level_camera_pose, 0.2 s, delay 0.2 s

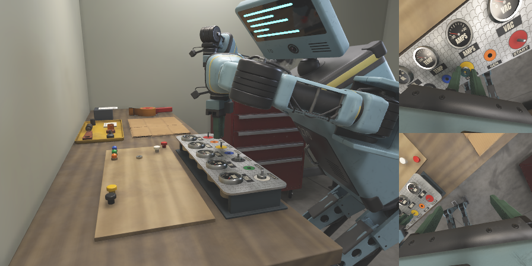R 47 75 1239, 0 100 0, 18 0 98, 110. L 65 225 906, -1 100 0, 47 0 88, 21. Base. Camera 1152, 0 24 97, 100 0 0
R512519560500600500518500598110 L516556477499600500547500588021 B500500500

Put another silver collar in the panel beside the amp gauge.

L519557477500600499547501588000
